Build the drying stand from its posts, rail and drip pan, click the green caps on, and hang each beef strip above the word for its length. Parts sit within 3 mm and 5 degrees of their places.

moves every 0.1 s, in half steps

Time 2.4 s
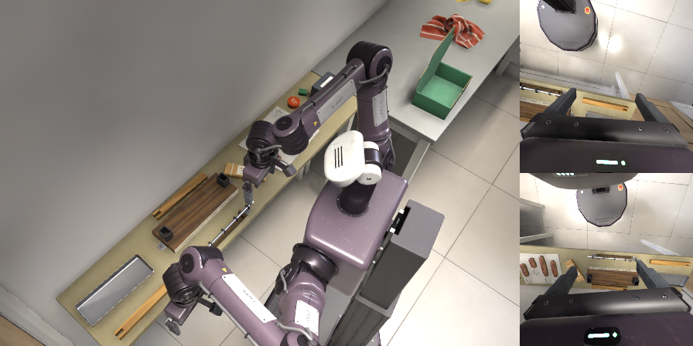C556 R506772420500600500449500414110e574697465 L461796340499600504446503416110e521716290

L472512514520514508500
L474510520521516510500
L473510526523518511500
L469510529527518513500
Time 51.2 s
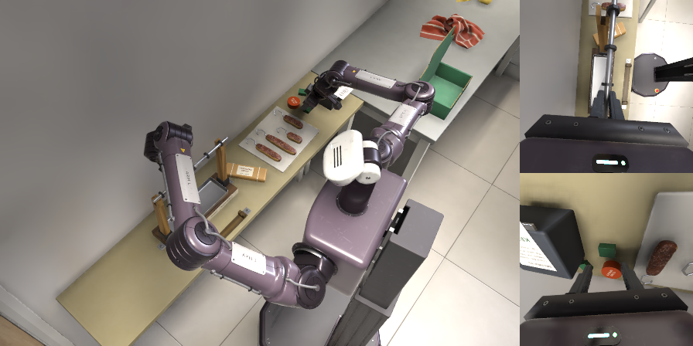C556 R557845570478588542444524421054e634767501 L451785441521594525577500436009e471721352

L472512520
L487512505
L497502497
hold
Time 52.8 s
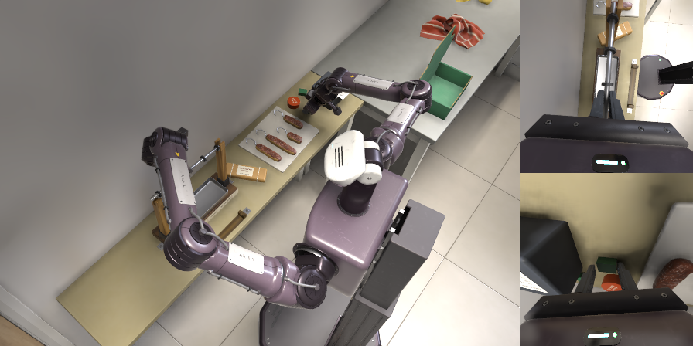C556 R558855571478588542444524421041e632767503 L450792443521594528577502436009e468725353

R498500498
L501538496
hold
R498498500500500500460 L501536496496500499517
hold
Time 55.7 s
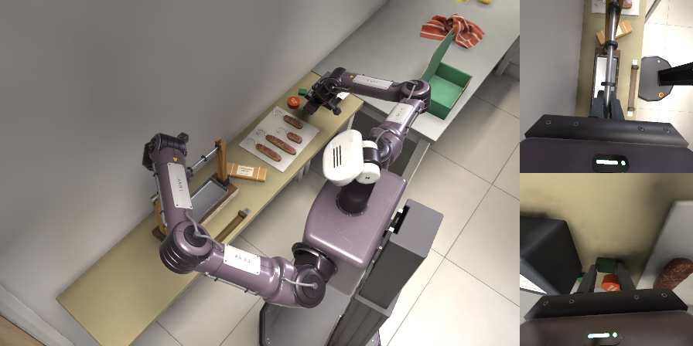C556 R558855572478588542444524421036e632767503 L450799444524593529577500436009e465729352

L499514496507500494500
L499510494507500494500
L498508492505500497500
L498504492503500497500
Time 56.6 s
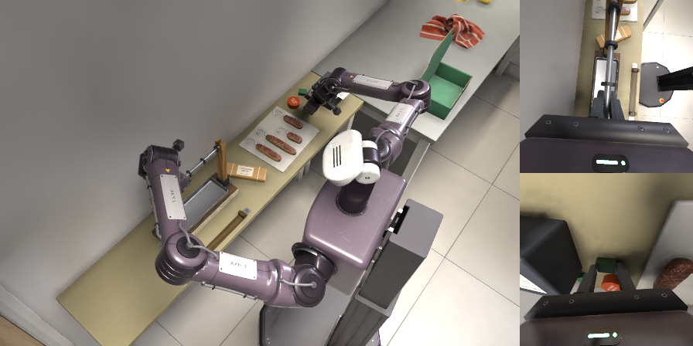C556 R558855572478588542444524421036e632767503 L450802443529589534577500436009e463733348

hold
hold
hold
hold
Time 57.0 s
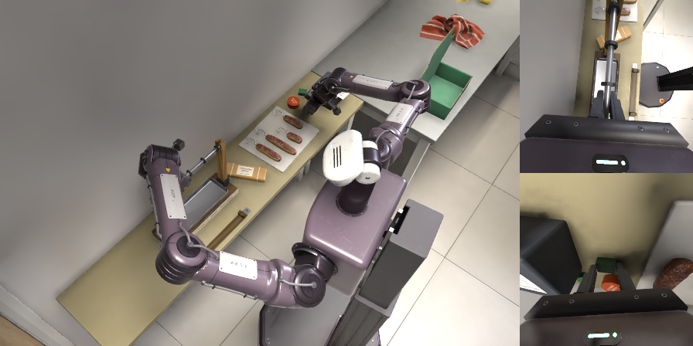C556 R558855572478588542444524421036e632767503 L450802444529590534577500436017e463733349

hold
R501494496 L501496496
R496476493 L496478489
R490456484 L490456482502500502500
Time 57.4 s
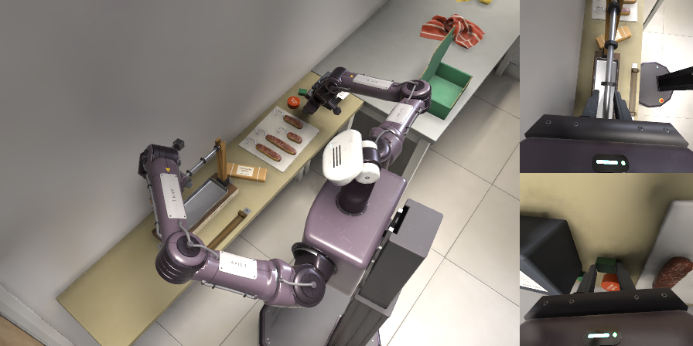C556 R558853571478588542444524421036e632767502 L449801443529590534577500436026e463733348

R477450460500492500500 L495440487505508503500
R466452436498484500500 L509436496509518504500
R457456421498480500500 L528452504511526506500
R451460414498478500500 L544474503514530507500
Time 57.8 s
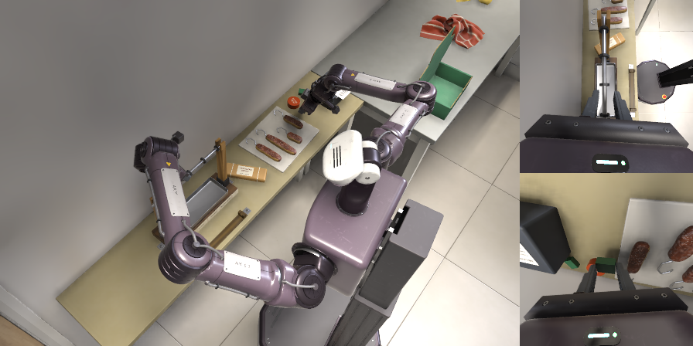C556 R550843559474588539452523415036e635766500 L451789442530588536569506428026e466727347

R451464412498476500500e500506500 L557500490516530509500
R450462410497474503500 L564518472516530509500
R450460408497476503500 L568534457516530509500
R450462410498476500500 L573544450516530509500
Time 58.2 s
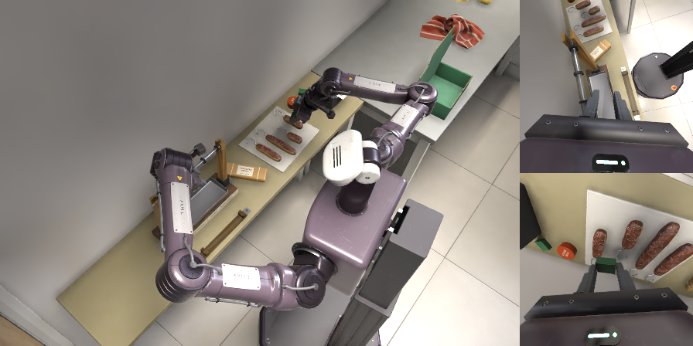C556 R539835540466588532468521408036e635767500 L464792438532586539549520415026e465731335

R449462413498476500500 L571554448514528507500
R449460413497476503500 L562560446511524506500e502530442
R449460415498476502500 L555566443511520506500e504532444
R449456415498474502500 L551566442511518506500e504538444
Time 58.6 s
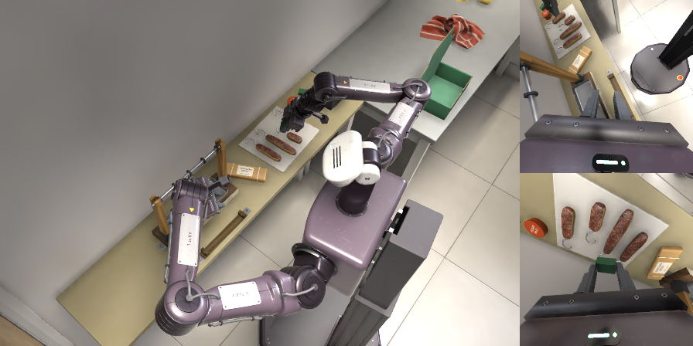C556 R528827521460588524485520403036e629767505 L478805426535584541531531410026e465738321

R447454415499474504500 L547568441509516504500e506538450
R448454417499474504500 L541566444507514503500
R446452419501474504500 L533554454507512503500
R446450419501474504500 L523538466505510503500
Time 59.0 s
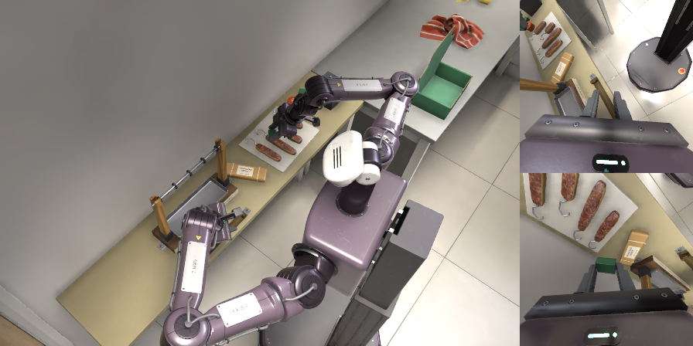C556 R516816503453587516504520402036e618765510 L487819415537582543520537410026e467746310

R446448421501474506500 L512520481
R447448423499474506500e435478520
R447446423500474508500e433472514
R447444423502474508500 L502498500
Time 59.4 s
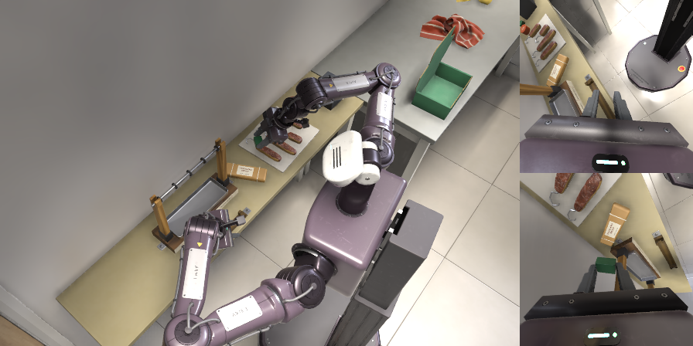C556 R504805486447585506522521405036e604760515 L489822413538582542518538409026e468748308

R445444424502474508500e432464508
R443446426502474508500e433456500
R441448427502474510500e432462496
R439452427502474510500e428460489
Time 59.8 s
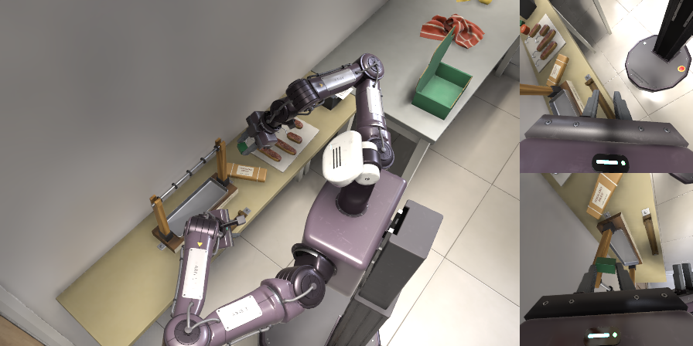C556 R491793470442582497539524411036e588751515 L489822413538582542518538409026e467748309

R435454426502476508500e429454484
R434458428502478508500e426460479
R432464429502480510500e426470477
R430470429502482510500
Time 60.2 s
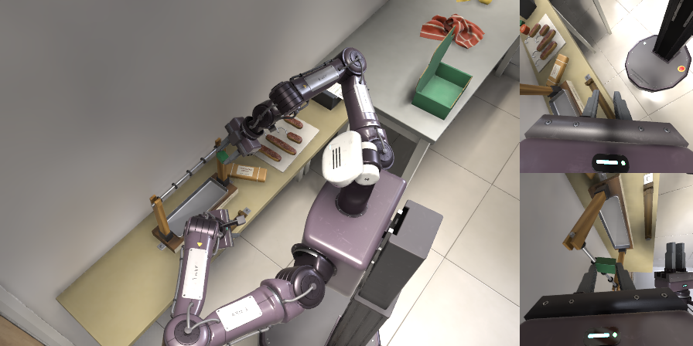C556 R476785454439578488553528420036e572742511 L489822413538582542518538409026e468748309

R426476432502482508500
R422482433502484508500
R421488435502486508500
R419492437502488508500e426488452
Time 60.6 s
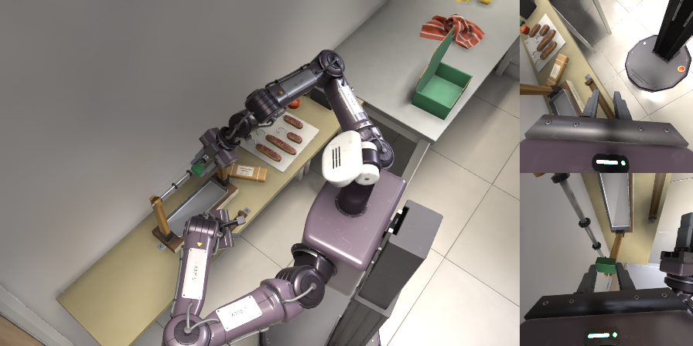C556 R458781439437575481561533427036e554739503 L489822413538582542518538409026e467747309

R418496442501490506500e432488449
R418496442502490508500
R420498443502490508500
R427500446501490506500
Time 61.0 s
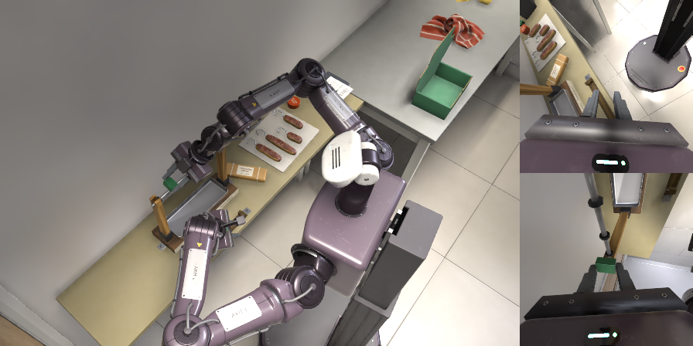C556 R439780426435573477565536433036e539737491 L489822412538582542518538409026e468748309

R447510462501494504500
R469518480501496504500
R488512492
hold
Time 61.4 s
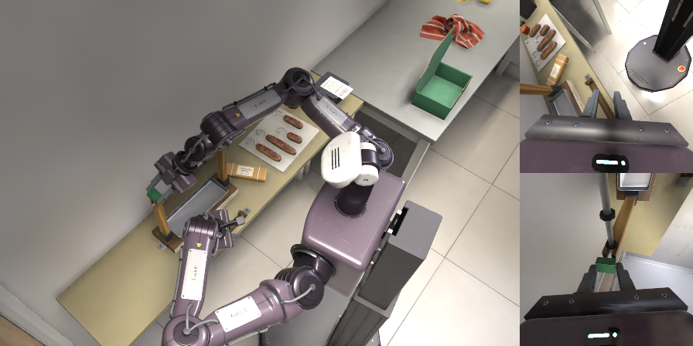C556 R430783419435572475567538436036e533739485 L488822412538582542518538409026e467747309

hold
hold
hold
hold
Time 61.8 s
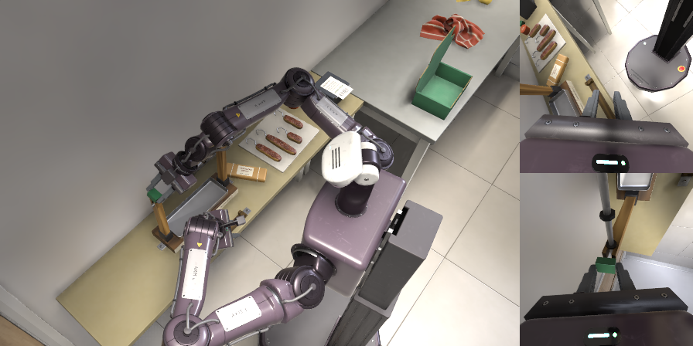C556 R430783419435571475567538436036e533739485 L489822412538582542518538409026e468748309

hold
R505498503 L503498503
R505498505
L502500502
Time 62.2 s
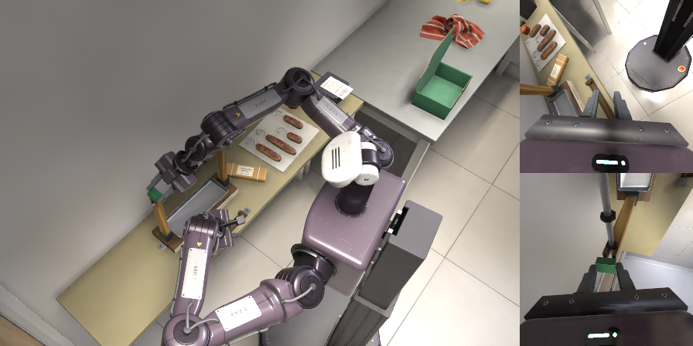C556 R431783420435571475566538436036e533739485 L489822413538582542518538409026e467747309

hold
hold
R506504499502502500500
R510510500
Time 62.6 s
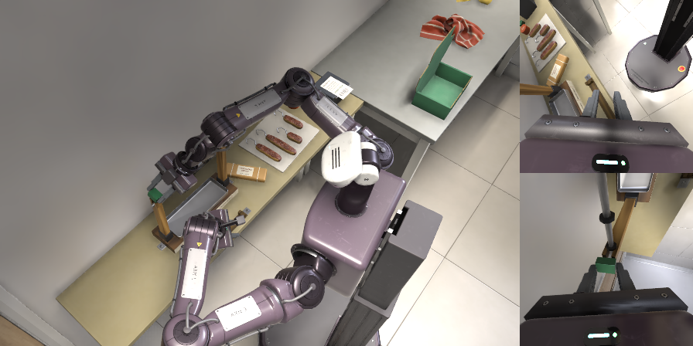C556 R431784420435572476566539436036e533739485 L488822413538582542518538409026e467747309

R508510500500502500500
R504508501
R498504500
R494502499
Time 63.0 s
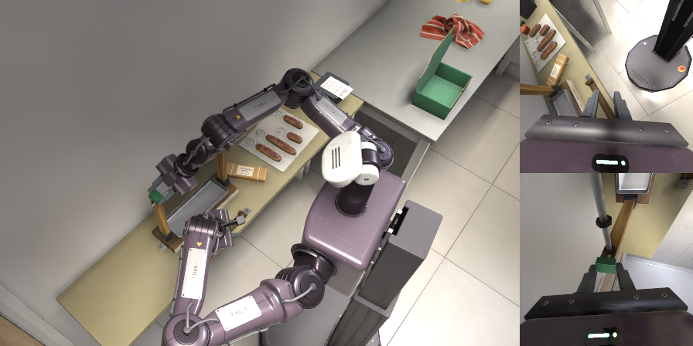C556 R431786420435572476566538435036e533740485 L488822413538582542518538409026e467747309

R494500499500502498500
R494498499501502496500
R494500499505500487500
R496502499507500474500
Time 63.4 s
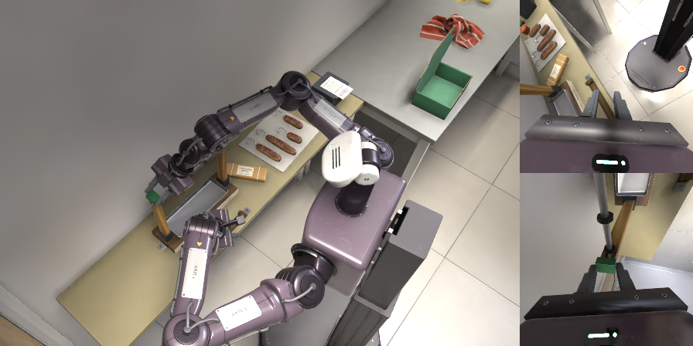C556 R429786420441578478568534436036e530739481 L489822413538582542518538409026e467747309

R498504500509502467500
R500504500509500467500
R504504499504500481500
R506502501
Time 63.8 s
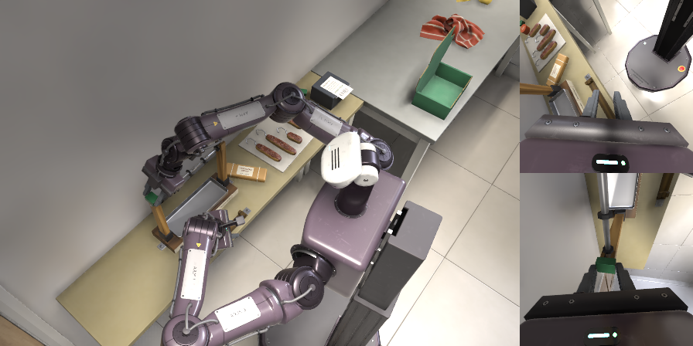C556 R428788419456588482574524437036e524735466 L488822412538582542518538409026e467747309

R511504504500500500500
R511506504e503498503
R509510502
R506514501
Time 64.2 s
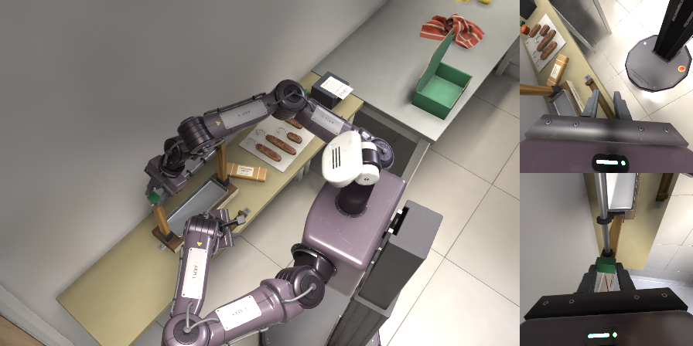C556 R430788420456588482574524437036e525734468 L489822413538582542518538409026e467747309

R504516501
R502518502
R502512502
R502504500
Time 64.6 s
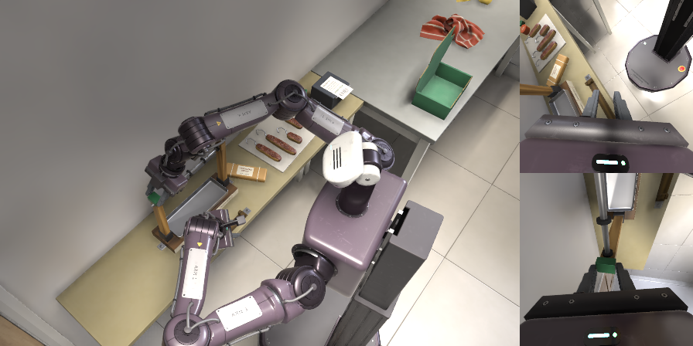C556 R430788420456588482574524437036e525735468 L489822413538582542518538409026e467747309

R502500500
R502496500
R504496501
hold
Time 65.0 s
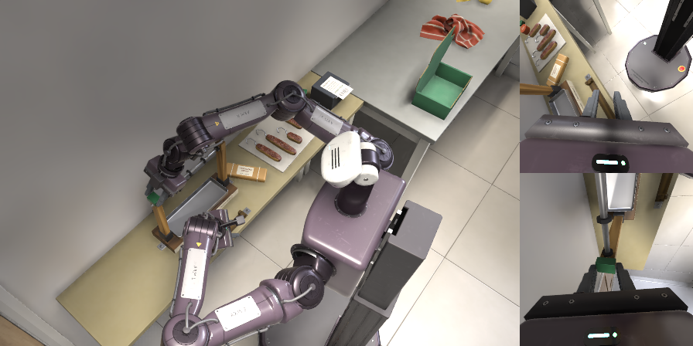C556 R429788419457588482574524437036e525734467 L488822413538582542518538409026e467747309

hold
R504496501
hold
R504502501
R504506501500500500517
R504504501
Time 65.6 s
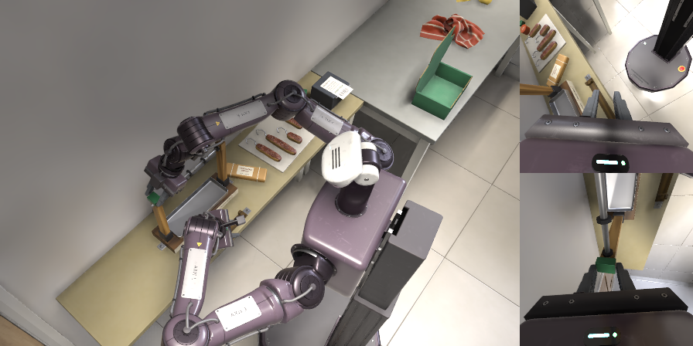C556 R429788420456588482574524437036e525735468 L489822413538582542518538409026e467747309

R504500501
R513482505
R525462513500502500509
R541452530500504498500
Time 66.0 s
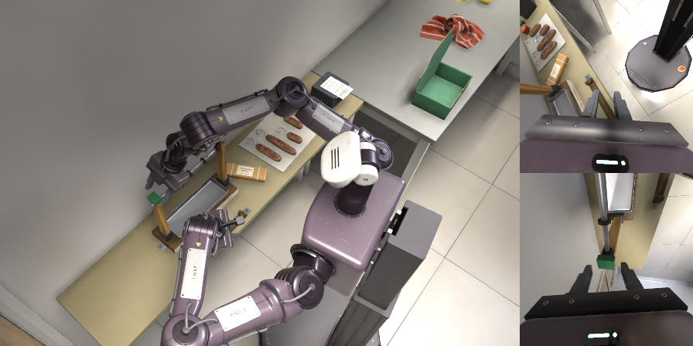C556 R433783421456588483573524436053e527733469 L488822413538582542518538409026e467747309

R554460550501508496500e536470535
R560476571501512494500e548466545
R563490585500514492500e556470549
R564496591500516490500e553478548
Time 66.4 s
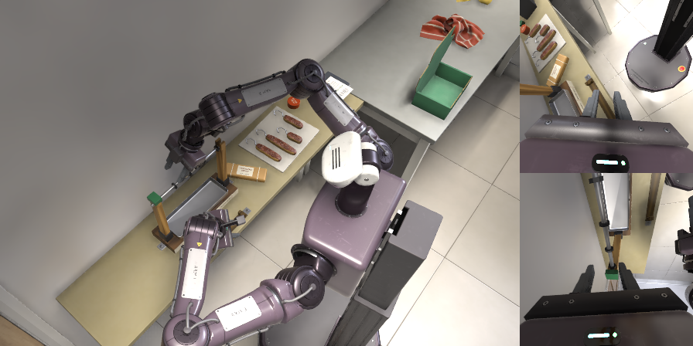C556 R445779438459590487568520429045e538726480 L489822413538582542518538409026e467748309

R564496589500516490500e558476543
R563496587500516490500e557480539
R564498589500516490500e558482533
R564504589502516489500e558486531
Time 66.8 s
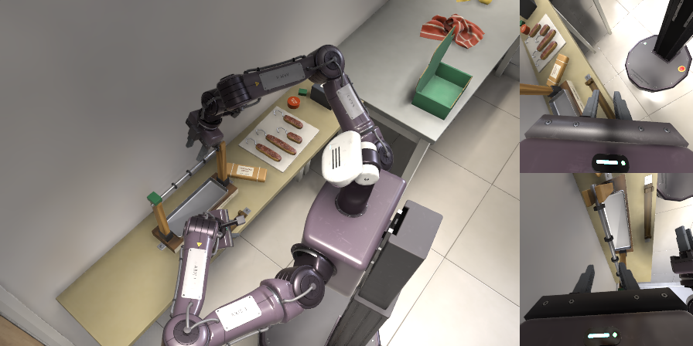C556 R459779457465593492560515421045e552721489 L488822413538582542518538409026e467747309

R564508589502516491500e559486526
R564512589502514491500e557494527
R563516587500514492500e551506530
R563522585500516492500e551504526
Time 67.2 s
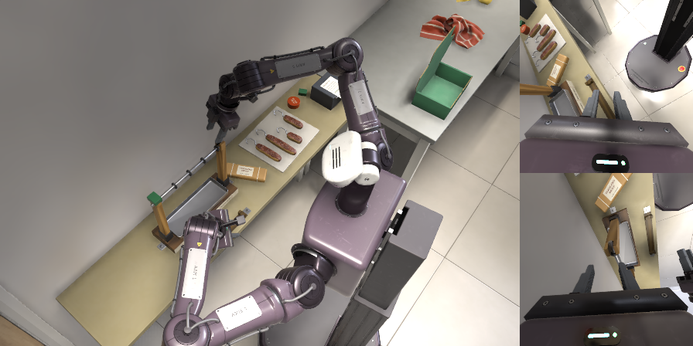C556 R472782476470595496551513415045e565720496 L489822413538582542518538409026e467748309

R563526585503516493500e551500520
R561530583503514493500e545510521
R560532581503514493500e540518522
R558536582503514493500e538522523 L502498500
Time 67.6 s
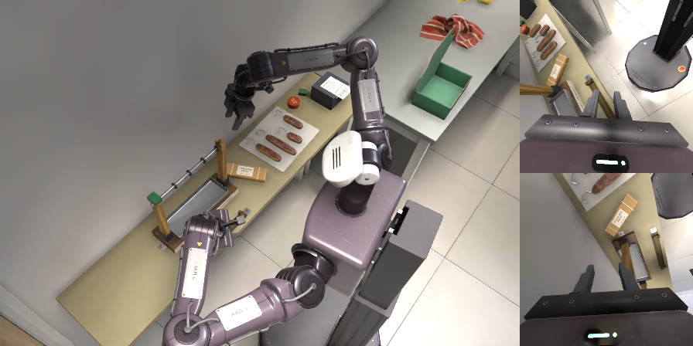C556 R485789495474597500542512410045e577722501 L489822413538582542518538409026e467747309

R558538582503514493500e535524521
R560542581503516493500e533526522
R557542578503514493500e533526520
R557544578503514493500e530526516
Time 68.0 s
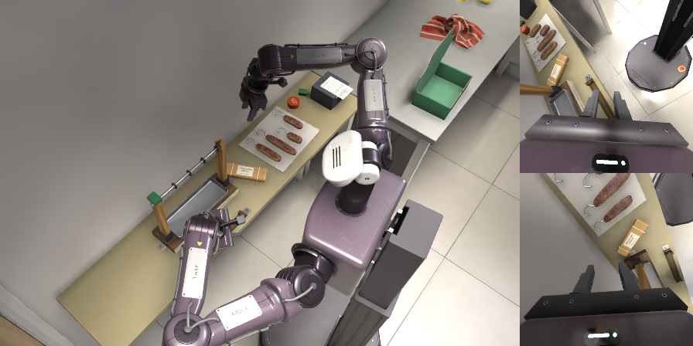C556 R498799513479598504533511406045e586728506 L489822413538582542518538409026e467747309

R557544578503514495500e528530517
R557544576505514495500e527536519
R557544578505514495500e524534515
R557544578503514495500e521526510
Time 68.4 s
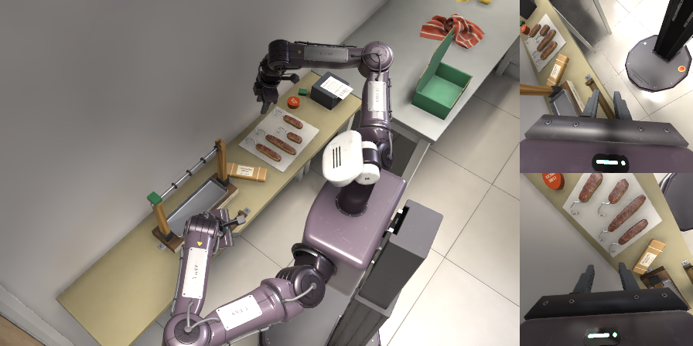C556 R511809531484598508523512403045e593736510 L489822413538582542518538409026e467747309

R557544578503516495500
R557542576505516495500
R557544576505516493500
R556542578505516495500
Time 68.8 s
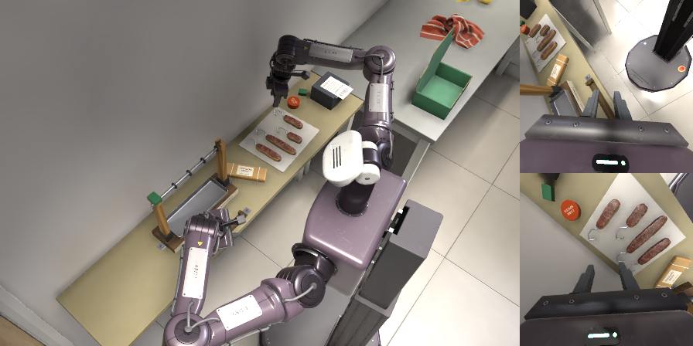C556 R523819548489599512512514402045e598742512 L489822413538582542518538409026e467747309

R557542578505516495500e506530509
R557540578505516495500e502534510
R557538578507516494500e498530509
R557538578507516494500e495526507
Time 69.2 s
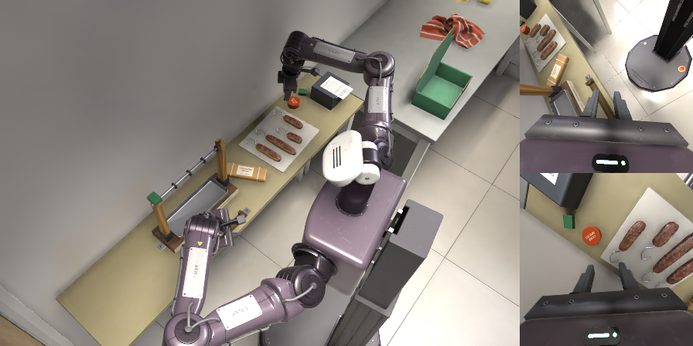C556 R535828566495598517500517401045e600749514 L489822413538583542518538409026e467748309

R557538576507518494500e488528509
R557538578507518494500e483526508
R556538578507516496500e479524507
R552538573507516496500e471528508
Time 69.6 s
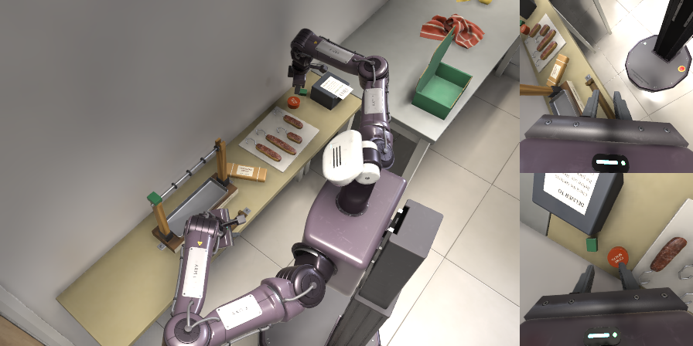C556 R548838584501598522488522403045e597754515 L489822413538583542518538409026e467747309

R549538565505516497500
R534540546503510497500
R516536525504504499500
R506520509
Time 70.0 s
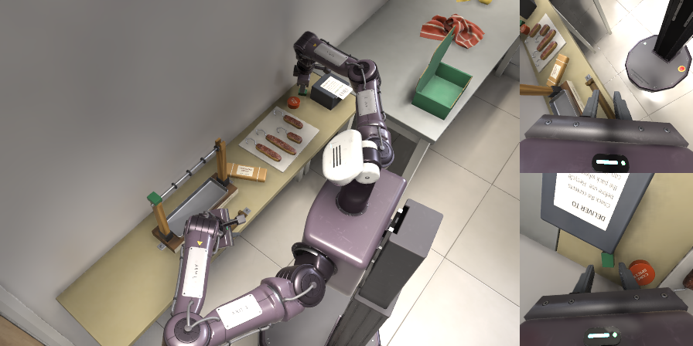C556 R554846593504597524482524405045e591759516 L489822413538583542518538409026e467747309

R502504500
hold
hold
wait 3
R499496496
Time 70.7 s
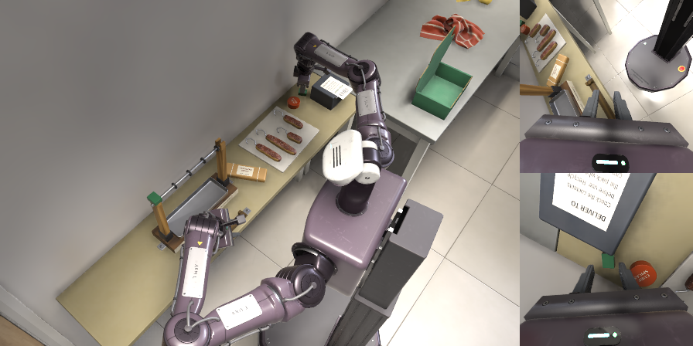C556 R554847593504597524482524405045e591760517 L489822413538583542518538409026e467747309

R498496492
R498496492
hold
hold
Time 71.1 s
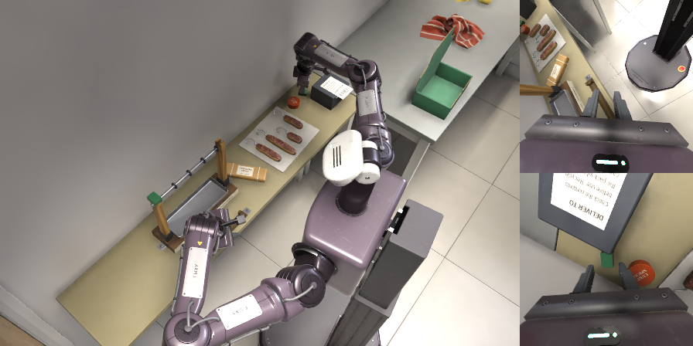C556 R554846593504597524482524405045e592760516 L489822413538582542518538409026e467747309

R502512498500502498500
R502526500
R500530502e480526502
R503526503500500500488e484526503
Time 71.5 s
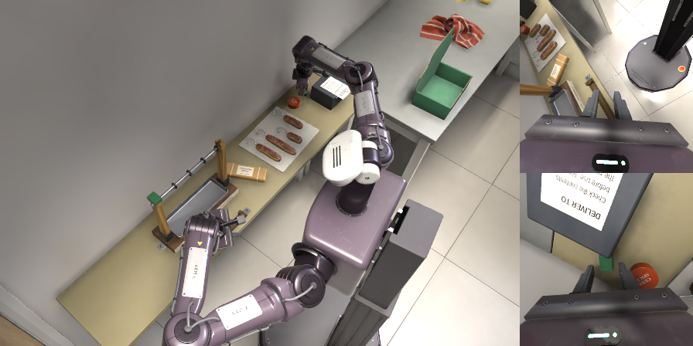C556 R554851593505597524481524405045e589763517 L489822413538582542518538409026e467747309

R505526503
R502522502
R500512500
hold
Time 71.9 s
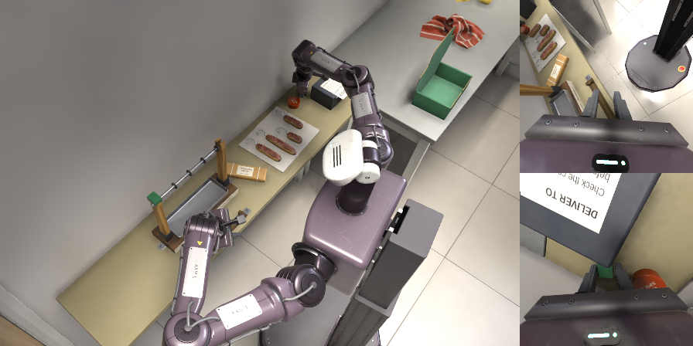C556 R554856594505597523481524405033e587766517 L489822413538583542518538409026e467747309

hold
R502498498500500500467
hold
R501498496
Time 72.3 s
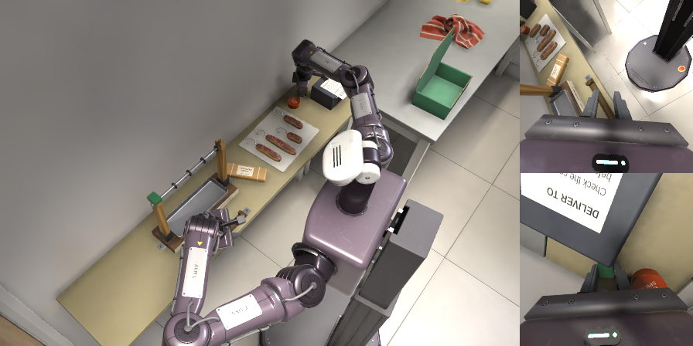C556 R554856594505597523481524405028e587766517 L489822413538582542518538409026e467747309

hold
hold
hold
R500478490
R494456483500496500500
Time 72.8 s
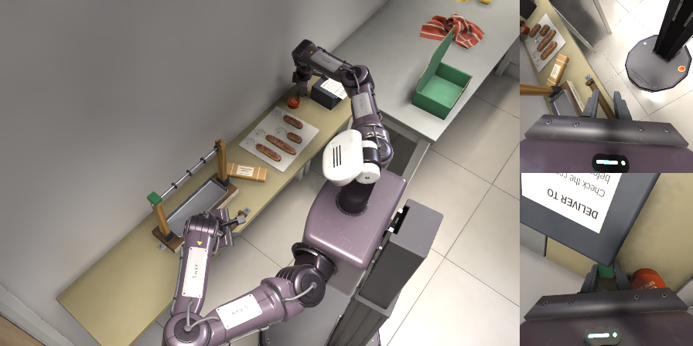C556 R554855594505597523481524405028e588765517 L489822413538583542518538409026e467747309

R483446469500486498500
R470450453499476496500
R460456447499468494500
R458462448497466495500
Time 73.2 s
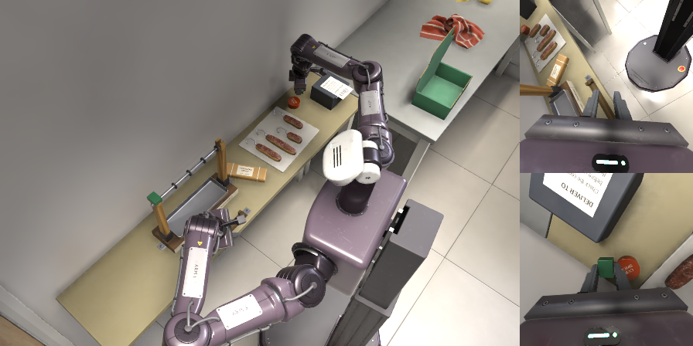C556 R548844585504597524498524403028e594760516 L489822413538582542518538409026e467747309

R456466448497466495500
R458468448497464495500
R458466446497464495500
R460464447497466495500e489482498
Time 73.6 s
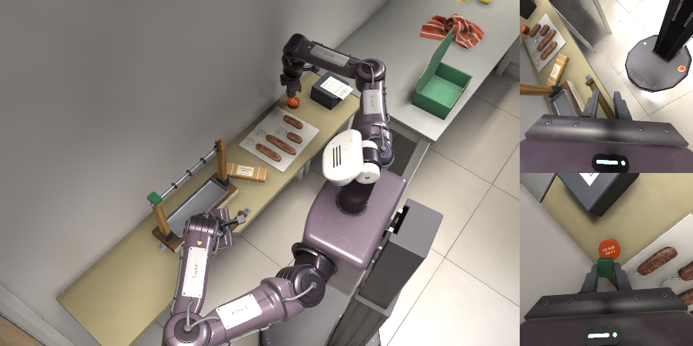C556 R538837574502598522525521406028e596757516 L489822413538583542518538409026e467747309

R458462448497464497500e487480499
R458462446497464497500e485482499
R457462444497466495500e483482497
R459460443499466494500e479474496
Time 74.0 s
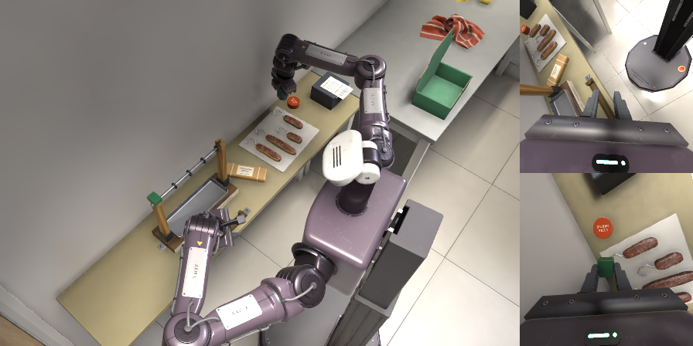C556 R529829563499598520551518416028e594753515 L489822413538583542518538409026e467747309

R459458443499464496500e478466494
R459454443497464497500e476464493
R461454443497466497500e476462491
R461454443499466496500e473462489
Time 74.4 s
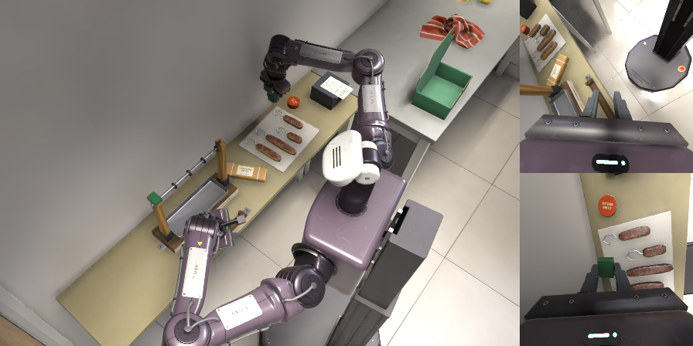C556 R520820551497598519572515432028e590746514 L489822413538583542518538409026e467747309

R461452443499464496500e471462488
R463450442499464496500e470458484
R463450442499464496500e470456482
R463448442499464496500e469458480
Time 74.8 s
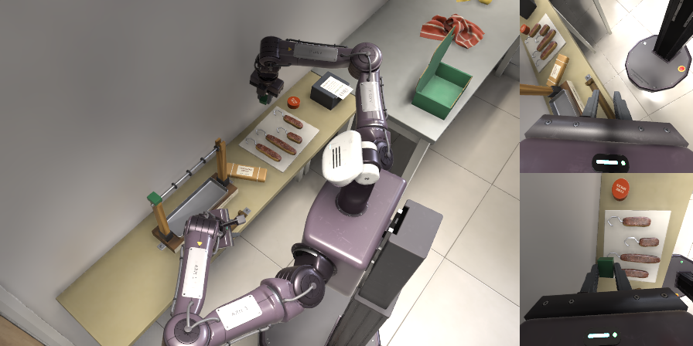C556 R511809539495598517588512454028e586737511 L489822413538582542518538409026e467747309

R463448440499464496500e469458478
R465450442499466496500e470458476
R465452440500466498500e471454469
R465454440500464498500e471448461
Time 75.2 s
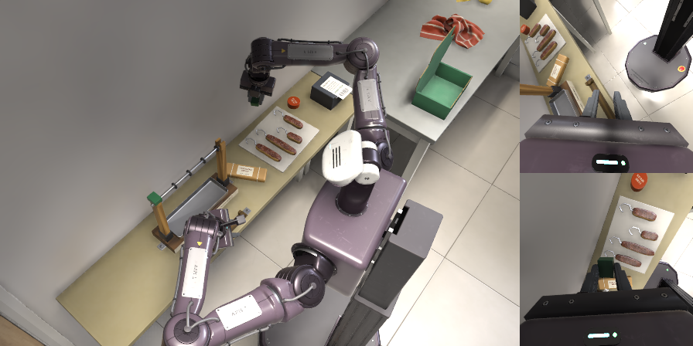C556 R502799526494599516597510480028e580727505 L489822413538582542518538409026e467747309

R467456440502464498500e471450459
R467460440502464498500e470462465
R467464440500464498500
R467466440500464498500
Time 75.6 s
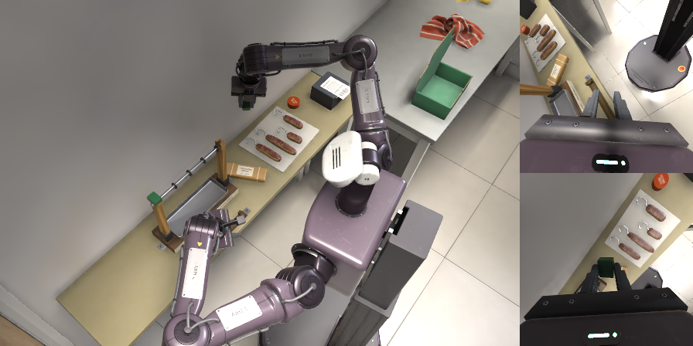C556 R494790513491599514599507508028e575718497 L489822413538582542518538409026e467747309

R469472439502466498500e472470463
R470476437502466498500e473466459
R472478436502464498500e474476467
R472482436500464498500e472486475
